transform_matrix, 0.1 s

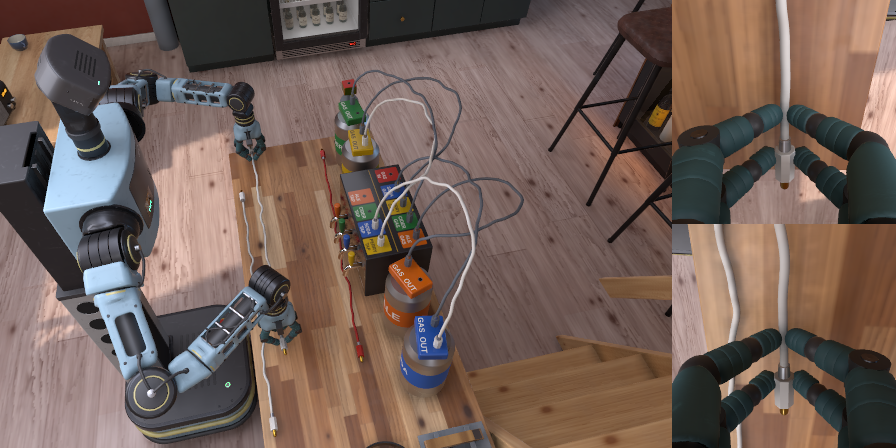R 365 -294 45, 0 1 -100, 100 6 0, 1, tips 19 -9 129, 19 9 129, -19 13 130, -19 -13 130. L 368 365 44, 0 -1 -100, -100 0 0, 2, tips 18 9 129, 19 -9 129, -19 -12 130, -19 14 130. Base. Camera 399 -929 1206, 11 63 -77, 98 -21 -3
right matrix: -0.058 0.998 0.001 0.365 0.998 0.058 0.011 -0.294 0.011 0.002 -1.000 0.045; gripper: 0.001; thumb: 0.019 -0.009 0.129; index: 0.019 0.009 0.129; middle: -0.019 0.013 0.130; ring: -0.019 -0.013 0.130
left matrix: -0.001 -1.000 -0.003 0.368 -1.000 0.001 -0.013 0.365 0.013 0.003 -1.000 0.044; gripper: 0.002; thumb: 0.018 0.009 0.129; index: 0.019 -0.009 0.129; middle: -0.019 -0.012 0.130; ring: -0.019 0.014 0.130
base: 0.000 0.000 0.000

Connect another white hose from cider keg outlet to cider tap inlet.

right matrix: -0.058 0.998 0.001 0.364 0.998 0.058 0.011 -0.294 0.011 0.001 -1.000 0.051; gripper: 0.000; thumb: 0.019 0.013 0.116; index: 0.019 -0.025 0.104; middle: -0.019 -0.025 0.104; ring: -0.019 0.025 0.104
left matrix: 0.000 -1.000 -0.003 0.368 -1.000 0.000 -0.012 0.366 0.012 0.003 -1.000 0.050; gripper: 0.000; thumb: 0.018 -0.012 0.117; index: 0.019 0.022 0.108; middle: -0.019 0.022 0.108; ring: -0.019 -0.021 0.108
